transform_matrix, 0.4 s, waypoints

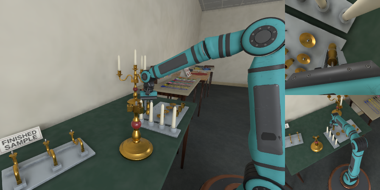R 689 139 70, 0 0 -100, 49 87 0, 26. Base. Camera 35 679 411, 77 -58 -28, -60 -80 1
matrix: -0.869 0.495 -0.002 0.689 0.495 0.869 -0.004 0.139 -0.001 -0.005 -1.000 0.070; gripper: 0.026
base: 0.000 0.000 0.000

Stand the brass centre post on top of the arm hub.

matrix: -0.999 0.047 0.001 0.677 0.047 0.999 0.001 0.152 -0.001 0.001 -1.000 0.167; gripper: 0.000
